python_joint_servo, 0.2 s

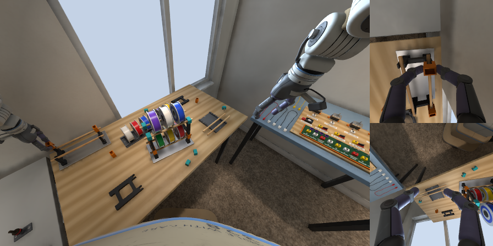R joints 137 33 -121 107 -72 25 53, 417 -270 1107, 17 0 -99, -28 96 -5, 52, tips 0 -34 146, 0 34 147. L joints 91 59 -117 39 -62 16 -62, 401 675 889, 13 13 -98, 73 66 18, 19, tips 0 15 145, 0 -21 146. Torso joints 533. Base. Camera 98 4 1401, 67 2 -74, 3 -100 0
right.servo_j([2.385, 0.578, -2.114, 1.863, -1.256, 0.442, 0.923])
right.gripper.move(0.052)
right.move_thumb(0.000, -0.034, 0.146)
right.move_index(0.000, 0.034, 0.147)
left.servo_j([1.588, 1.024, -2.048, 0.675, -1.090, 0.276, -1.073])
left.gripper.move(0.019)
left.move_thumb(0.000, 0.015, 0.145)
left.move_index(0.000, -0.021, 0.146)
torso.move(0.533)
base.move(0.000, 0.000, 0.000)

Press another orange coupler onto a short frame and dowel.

left.servo_j([1.579, 1.014, -2.049, 0.657, -1.086, 0.282, -1.062])
left.gripper.move(0.005)
left.move_thumb(0.000, -0.015, 0.128)
left.move_index(0.000, 0.029, 0.111)
